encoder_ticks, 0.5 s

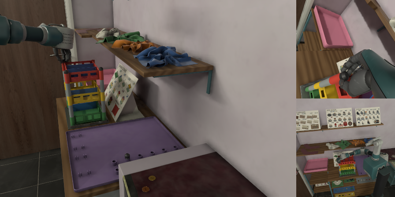R joints 78 -8 -90 80 39 -77 67, 526 265 339, 8 -5 -100, 92 40 6, 15, tips 14 34 123, 21 64 126, 4 63 125, -12 57 122, -28 59 109. Torso joints 880. Base. Camera -66 -1144 679, 64 67 -38, 73 -69 1
2937,1958,1030,2956,2496,1173,2814,15,14,34,123,21,64,126,4,63,125,-12,57,122,-28,59,109,880,0,0,2048

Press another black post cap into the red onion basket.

2942,1960,1036,2964,2501,1163,2812,0,19,63,110,20,45,119,5,54,122,-13,58,122,-28,59,109,880,0,0,2048
